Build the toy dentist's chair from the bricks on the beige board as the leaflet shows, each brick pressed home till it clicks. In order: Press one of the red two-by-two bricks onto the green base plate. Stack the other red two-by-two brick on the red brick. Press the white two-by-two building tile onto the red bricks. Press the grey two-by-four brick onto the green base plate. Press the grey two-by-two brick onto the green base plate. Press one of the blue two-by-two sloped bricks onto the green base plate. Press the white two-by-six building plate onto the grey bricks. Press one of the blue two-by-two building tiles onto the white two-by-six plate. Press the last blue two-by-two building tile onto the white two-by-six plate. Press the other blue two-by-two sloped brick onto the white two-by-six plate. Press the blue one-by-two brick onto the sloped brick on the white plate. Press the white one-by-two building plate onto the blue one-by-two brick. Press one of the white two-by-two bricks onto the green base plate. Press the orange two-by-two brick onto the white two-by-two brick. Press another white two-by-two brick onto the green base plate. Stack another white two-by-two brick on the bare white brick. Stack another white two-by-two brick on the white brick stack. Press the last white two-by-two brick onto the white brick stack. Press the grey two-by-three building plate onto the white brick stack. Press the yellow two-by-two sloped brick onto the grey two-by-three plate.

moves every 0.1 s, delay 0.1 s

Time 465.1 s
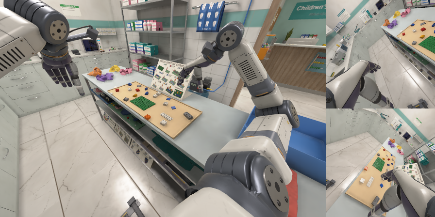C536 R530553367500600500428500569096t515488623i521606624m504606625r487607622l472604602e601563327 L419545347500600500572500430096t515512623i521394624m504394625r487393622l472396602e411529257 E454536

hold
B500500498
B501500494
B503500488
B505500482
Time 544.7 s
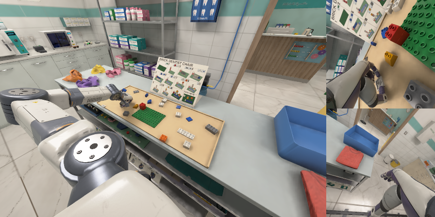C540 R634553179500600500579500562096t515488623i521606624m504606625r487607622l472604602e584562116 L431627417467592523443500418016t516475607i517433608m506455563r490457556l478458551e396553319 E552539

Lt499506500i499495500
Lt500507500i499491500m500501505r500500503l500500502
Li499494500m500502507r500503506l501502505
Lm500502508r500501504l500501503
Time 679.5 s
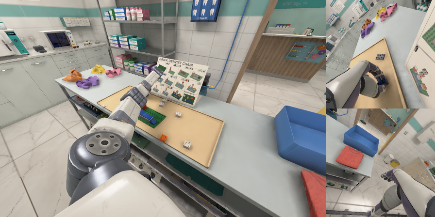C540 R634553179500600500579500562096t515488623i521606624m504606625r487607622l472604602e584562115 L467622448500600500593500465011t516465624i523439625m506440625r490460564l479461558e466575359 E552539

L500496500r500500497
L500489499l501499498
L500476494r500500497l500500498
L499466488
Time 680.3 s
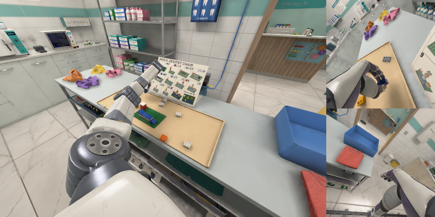C540 R634553179500600500579500562096t515488623i521606624m504606625r487607622l472604602e584562116 L467610444500600500593500464010t515465624i523439625m506440625r490459558l479460553e459573359 E552539

hold
L500496496500501500500
L499488487501504500500t501480492r500499499l500499499
L499483474501507499500
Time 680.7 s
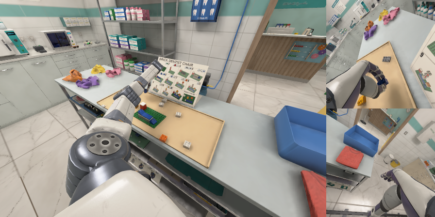C540 R634553179500600500579500562096t515488623i521606624m504606625r487607622l472604602e584562115 L467609443500600500593500464010t515465624i523439625m506440625r490458557l478459552e455574358 E552539

L498484459501508499500
L498488447500509499500
L497492442500509500500
L498494440500509500500
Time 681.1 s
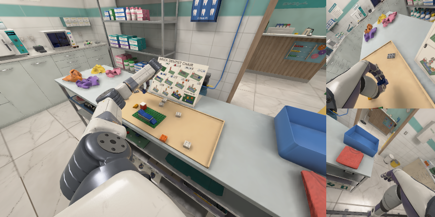C540 R634553179500600500579500562096t515488623i521606624m504606625r487607622l472604602e584562115 L466603427501600502588501453010t515465624i523440625m506440625r490458556l478459551e432571351 E552539

L499496440500509499500e449421476
L501498440500509499500e465405474
L498502439499508499500e476417471
L499506441498508499500e486439473
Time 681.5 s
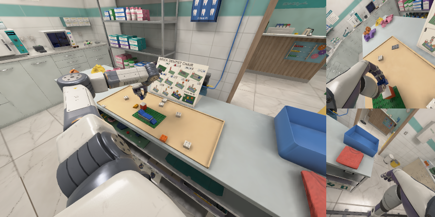C540 R634553180500600500579500562096t515488623i521606624m504606625r487607622l472604602e584562115 L466602404500600505582503443010t515465624i523440625m506440625r490458556l478459551e417540341 E552539

L498509451e490463479
L498510466e494481488
L499508482e497494495
hold
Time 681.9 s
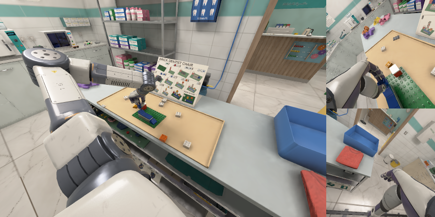C540 R634553180500600500579500562096t515488623i521606624m504606625r487607622l472604602e584562116 L465605386501600504579501438010t515465624i523440625m506440625r490458556l478459551e414530335 E552539

hold
hold
hold
L500504501
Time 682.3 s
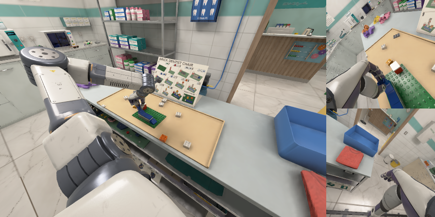C540 R634553179500600500579500562096t515488623i521606624m504606625r487607622l472604602e584562116 L465606385501600503579501438010t515465624i523440625m506440625r490458556l478459551e414530335 E552539

L500508502500499500500
L499508502500498500500
L499505501500498500500
L498502499500500500500
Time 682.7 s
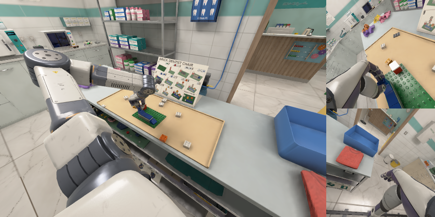C540 R634553179500600500579500562096t515488623i521606624m504606625r487607622l472604602e584562116 L465608386501600503580501440010t515465624i523440625m506440625r490458556l478459551e414531336 E552539

L498502498499503500500
L499502498499500500500
L501501498500497500500
L502501499500498500500
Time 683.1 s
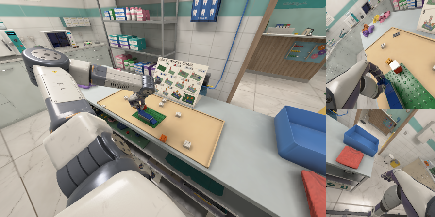C540 R634553179500600500579500562096t515488623i521606624m504606625r487607622l472604602e584562116 L465608385501600503580501440010t515465624i523440625m506440625r490458556l478459551e414531336 E552539

L502501500500502500500
L502501501m499511495r500499499
L501501501500500500500
hold
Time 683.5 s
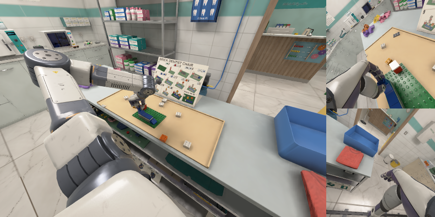C540 R634553180500600500579500562096t515488623i521606624m504606625r487607622l472604602e584562116 L465608386501600503579501439010t514465624i523440625m505440625r490457556l478459551e414531336 E552539

L500503500
L499507499
L499511499
L499511499
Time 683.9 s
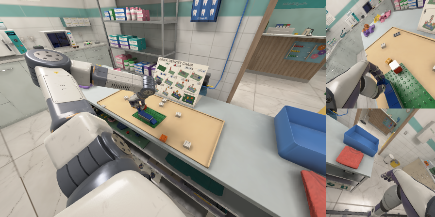C540 R634553180500600500579500562096t515488623i521606624m504606625r487607622l472604602e584562116 L465609386501600503580501439010t515465624i523440625m505440624r490457555l478459551e414532336 E552539

hold
hold
hold
L499505499t501490497i499505499m500505498
L499502499t500499500i500500501m500500501
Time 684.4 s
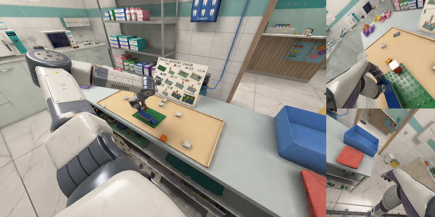C540 R634553180500600500579500562096t515488623i521606624m504606625r487607622l472604602e584562116 L465609386501600504580501439010t515465624i523440625m505440624r490457555l478459551e414532337 E552539

L499501500t500502500i500498500m500498500
Lt500504500i500496500m500496500
Lt500504499i500496499m500496499
L500499499t500503500i500498500
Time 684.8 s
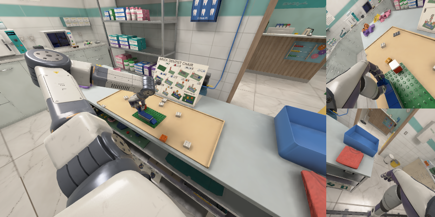C540 R634553179500600500579500562096t515488623i521606624m504606625r487607622l472604602e584562115 L465609385501600503580501439018t515469624i523436625m505436624r490457555l478459551e414531336 E552539

L500494500t500503500i500499500m500498500r500501502l500501502
L500490500t500502501r500502506l501502505
L497487501t500502501i500499500m501499501r500501504l500501504
L495488502m501499501r500501507
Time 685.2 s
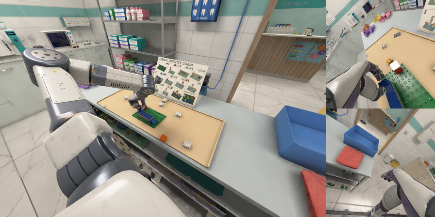C540 R634553179500600500579500562096t515488623i521606624m504606625r487607622l472604602e584562115 L465606385501600503580501439023t515472624i523435625m506434625r490459560l478460555e414530335 E552539

L496492502i500499500l500500502
Lr500501504
L500500500
Lr500500501l500500502
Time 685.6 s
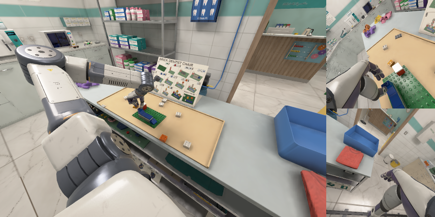C540 R634553179500600500579500562096t515488623i521606624m504606625r487607622l472604602e584562115 L464604386501600503580501439024t514473625i523434625m506434625r490460565l478460557e413528334 E552539

hold
Lt500501500i500497501
Lt500509502i499488503m499508494
Lt500523502i497475502m499521476
Lt501532499i495470499m499522460l501500501
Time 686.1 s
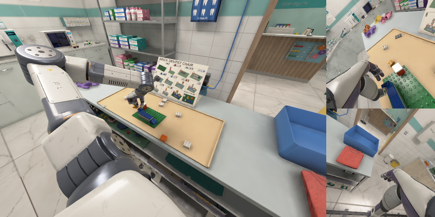C540 R634553179500600500579500562096t515488623i521606624m504606625r487607622l472604602e584562115 L463604386501600503580501439036t514483627i522420628m505445616r490459566l478460558e413528334 E552539

Lt501529497i495474496m501512461
Li495486496m501502479
Lt500508498m501501492l500501500
Lm500500495
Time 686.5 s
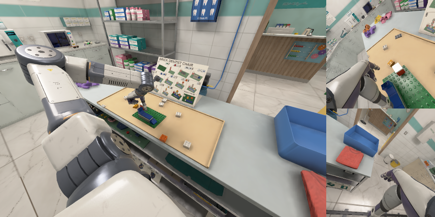C540 R634553179500600500579500562096t515488623i521606624m504606625r487607622l472604602e584562116 L464604386501600503580501439070t515511623i516395624m506457578r490459566l479461559e413528334 E552539

hold
hold
hold
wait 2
L489494504t500497501i500506502
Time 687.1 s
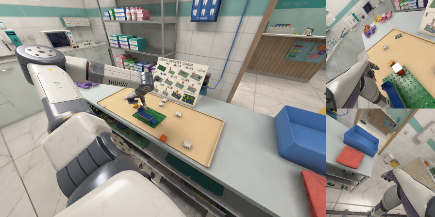C540 R634553179500600500579500562096t515488623i521606624m504606625r487607622l472604602e584562115 L464604386501600503580501439071t515512623i515395624m506457574r490459566l479461559e413528334 E552539

L476489509500498500500t500489501i500518498
L461489515500497500500t500489501
L452494517499497500500t500489500i500512492
L446498520499498500500t500491495i501512484
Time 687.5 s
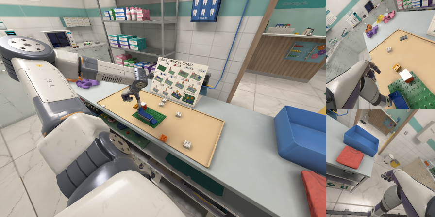C540 R634553179500600500579500562096t515488623i521606624m504606625r487607622l472604602e584562116 L450601391501600502581500442050t515500624i515414621m506457574r490459566l479461559e410521327 E552539

L445500520499498500500t500489489i501511487
L446502520500498501500t501488483i500502492
L446503520500497501500t501489487i500501498
L446506520t499496498i500504499
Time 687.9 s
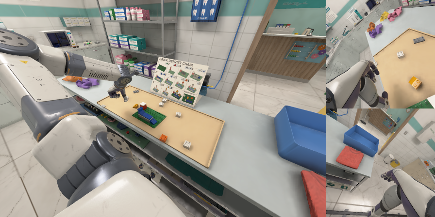C540 R634553179500600500579500562096t515488623i521606624m504606625r487607622l472604602e584562116 L429602399501600501583500444030t516485609i516423608m506457574r490459566l479461559e408518321 E552539

L446508520500498500500t499498499i500502500
L447509520500497501500t500498498i501502499
L447511520500497501500t501493496i501506498m500500497r500500497l500499498
L449515520500497501500t500502500i499500500m500499500r499500500l500500501
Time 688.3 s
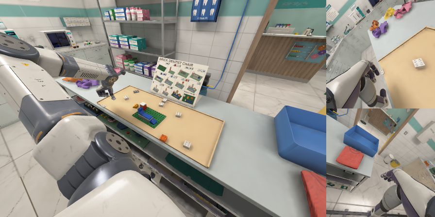C540 R634553179500600500579500562096t515488623i521606624m504606625r487607622l472604602e584562116 L405606408501600500585500447021t516479607i517429606m506457573r490459564l478461558e407521321 E552539

L451519518t500501500i499497501m500500501r500500501l500500501
L462522514
L476521509
L490514504
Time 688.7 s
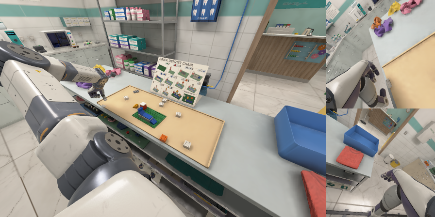C540 R634552179500600500579500562096t515488623i521606624m504606625r487607622l472604602e584562115 L391614413500600500586500448026t516481607i516425607m506457574r490460566l478461560e406527325 E552539

hold
L500501500
hold
hold
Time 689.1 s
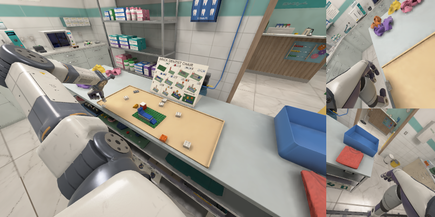C540 R634553179500600500579500562096t515488623i521606624m504606625r487607622l472604602e584562116 L391614413500600500586500449026t516481607i516425607m506457574r490460566l478461560e406528326 E552539

hold
L502514501
L503527502
L503532502499500500500
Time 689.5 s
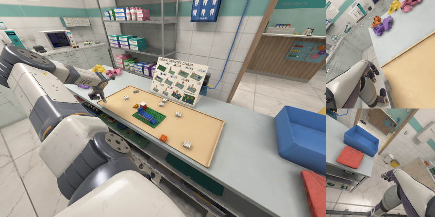C540 R634553180500600500579500562096t515488623i521606624m504606625r487607622l472604602e584562116 L391619414500600500586500449026t516481607i516425607m506457574r490460566l478461560e407530328 E552539

L501526502
L500517500
L500510499
hold
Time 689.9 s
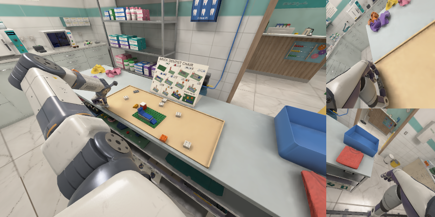C540 R634553179500600500579500562096t515488623i521606624m504606625r487607622l472604602e584562115 L392627414500600500586500449026t516481607i516425607m506457574r490460566l478461560e408534331 E552539

L500502500
hold
Lt501489499i501511500
Lt500496499i500504499m500500499
Lt501491497i502508497m500500497r500500497l501500498
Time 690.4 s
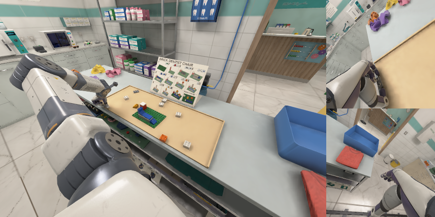C540 R634553179500600500579500562096t515488623i521606624m504606625r487607622l472604602e584562116 L391628414500600500586500449018t517476607i517430608m506457574r490460566l478461560e408534331 E552539

Lt501488496i502511495
L500497500t501488496m501500497r500500497l501499497
L500491500t501488496i501512496m501500497r500500497
L503480499t501487495i502513495m500500497l501500498
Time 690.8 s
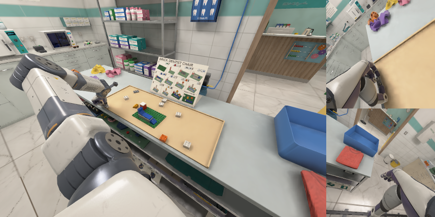C540 R634553179500600500579500562096t515488623i521606624m504606625r487607622l472604602e584562115 L391626414500600500586500449015t517474606i517431607m507457570r491459562l479460556e408533331 E552539

L509468497t501486495i502514495m500500497r499500497l500500498
L511468496t501486494m500500497l500500498
L507481497m500500497r500500497l500500498
hold
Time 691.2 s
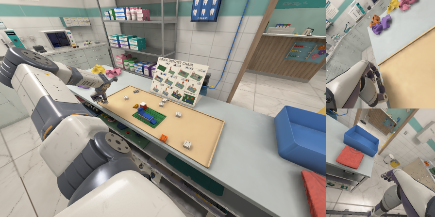C540 R634553180500600500579500562096t515488623i521606624m504606625r487607622l472604602e584562116 L394616413500600500586500449015t517474607i517431608m507457567r490460560l479460554e407528327 E552539

Li503514493m500500497r500499498l500499498
hold
hold
Lm500498499r500499499l500499499
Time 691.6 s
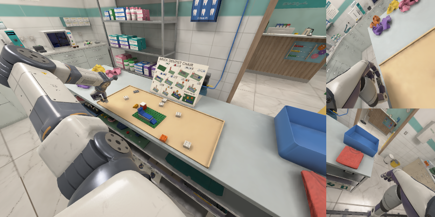C540 R634552179500600500579500562096t515488623i521606624m504606625r487607622l472604602e584562115 L395616413500600500586500449014t517473607i518431608m506457563r490459557l478459552e407528327 E552539

L504494498500506500500
L511485496500517500500
L523479491501526500500r499499499
L536478485501530499500
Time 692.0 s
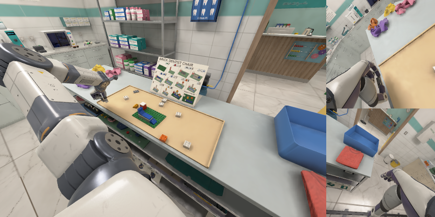C540 R634552179500600500579500562096t515488623i521606624m504606625r487607622l472604602e584562115 L397613411500600500577500437015t517473607i518431608m506455563r490458557l478458551e405523321 E552539

L546482481500530499500
L551486480500530499500
L552491480500530499500
L551494480500530499500
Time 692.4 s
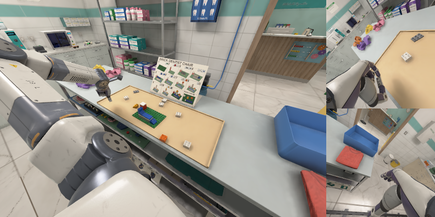C540 R634553179500600500579500562096t515488623i521606624m504606625r487607622l472604602e584562116 L416606404500600501545500411015t517473607i518431608m506455563r489458556l478458551e403517312 E552539

L552496480500530499500
L552497480500530499500
L552498480499530499500
L552499480499530499500
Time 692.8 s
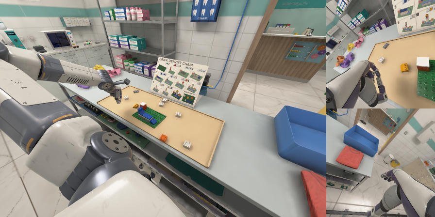C540 R634553179500600500579500562096t515488623i521606624m504606625r487607622l472604602e584562116 L436604396501600500505500400015t517473607i518431608m506455563r489458556l478458551e402514308 E552539

L552501480499530499500
L552503480500530498500
L547505482500530498500
L537508486500530499500
